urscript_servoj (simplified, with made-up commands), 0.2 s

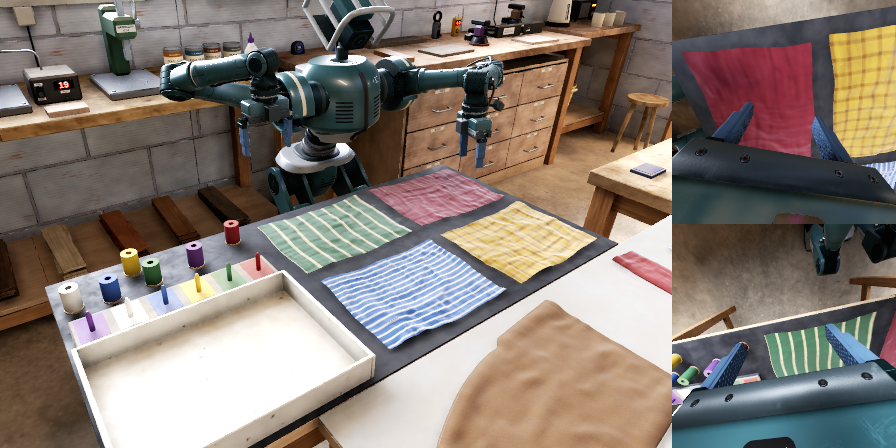R joints 45 111 -16 125 -59 105 -152, 251 -401 186, 0 0 -100, 0 100 0, 110. L joints 104 26 -89 87 98 -98 -50, 497 105 124, 6 4 -100, 93 -37 4, 81. Torso joints 243. Base. Camera 1316 -977 651, -69 52 -50, 59 81 2
right: servoj([0.7818, 1.9398, -0.2826, 2.1805, -1.0378, 1.8306, -2.6553])
right: rq_move(0)
left: servoj([1.8140, 0.4583, -1.5529, 1.5241, 1.7113, -1.7160, -0.8752])
left: rq_move(66)
set_torso([0.243])
set_base([0.000, 0.000, 0.0000])

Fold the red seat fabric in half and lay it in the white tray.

right: servoj([0.7827, 1.9401, -0.2833, 2.1808, -1.0375, 1.8303, -2.6554])
left: servoj([1.8180, 0.4367, -1.5718, 1.5302, 1.6817, -1.6916, -1.0027])
